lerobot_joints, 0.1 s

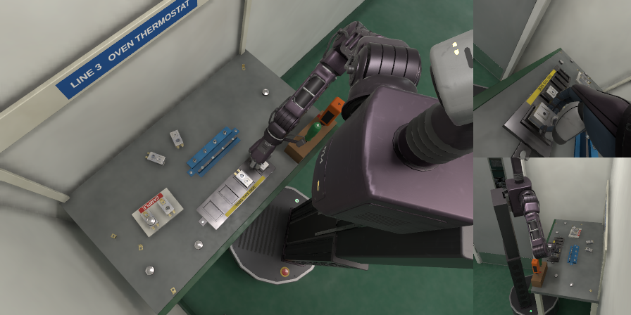R joints -8 55 -58 110 22 -21 0, 208 -137 869, 0 1 -100, 50 87 1, 25, tips 13 20 104, 19 57 105, 5 57 105, -9 35 47, -18 35 43. Torso joints 891. Base. Camera 275 194 1824, 1 -32 -95, -97 -23 6
{"j1.pos": -7.8, "j2.pos": 55.3, "j3.pos": -58.5, "j4.pos": 110.1, "j5.pos": 21.9, "j6.pos": -21.2, "j7.pos": -0.5, "grip.pos": 31, "thumb_x.pos": 13.1, "thumb_y.pos": 19.6, "thumb_z.pos": 104.0, "index_x.pos": 19.5, "index_y.pos": 57.0, "index_z.pos": 105.1, "middle_x.pos": 5.3, "middle_y.pos": 56.7, "middle_z.pos": 104.8, "ring_x.pos": -8.7, "ring_y.pos": 35.0, "ring_z.pos": 47.0, "little_x.pos": -18.2, "little_y.pos": 34.9, "little_z.pos": 42.5, "t1.pos": 891.4, "forward.pos": 0.0, "left.pos": 0.0, "turn_left.pos": 0.0}

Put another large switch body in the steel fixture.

{"j1.pos": -7.4, "j2.pos": 55.2, "j3.pos": -58.7, "j4.pos": 109.8, "j5.pos": 22.1, "j6.pos": -21.0, "j7.pos": -0.6, "grip.pos": 12, "thumb_x.pos": 14.8, "thumb_y.pos": 40.5, "thumb_z.pos": 97.5, "index_x.pos": 18.9, "index_y.pos": 46.5, "index_z.pos": 102.2, "middle_x.pos": 4.9, "middle_y.pos": 46.5, "middle_z.pos": 100.9, "ring_x.pos": -8.4, "ring_y.pos": 34.8, "ring_z.pos": 47.2, "little_x.pos": -17.8, "little_y.pos": 34.9, "little_z.pos": 42.4, "t1.pos": 891.4, "forward.pos": 0.0, "left.pos": 0.0, "turn_left.pos": 0.0}
